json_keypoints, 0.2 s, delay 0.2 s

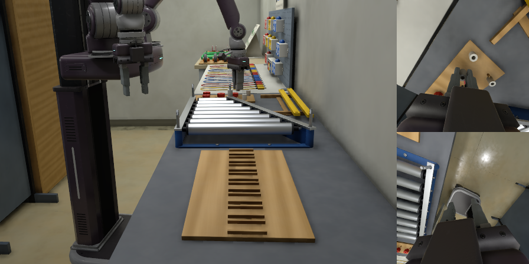R 220 -390 147, 0 0 -100, -79 -61 0, 40. L 427 244 49, 0 0 -100, 60 -80 0, 16. Base. Camera 598 -1358 325, -20 94 -28, 98 20 -3
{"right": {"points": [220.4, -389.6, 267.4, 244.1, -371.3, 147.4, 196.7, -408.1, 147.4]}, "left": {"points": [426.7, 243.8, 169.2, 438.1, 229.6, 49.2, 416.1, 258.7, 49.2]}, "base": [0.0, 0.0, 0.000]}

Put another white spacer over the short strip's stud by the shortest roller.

{"right": {"points": [220.1, -390.2, 267.3, 243.9, -371.7, 147.3, 196.5, -408.5, 147.2]}, "left": {"points": [392.9, 179.3, 213.8, 398.9, 171.4, 93.8, 386.8, 187.4, 93.8]}}
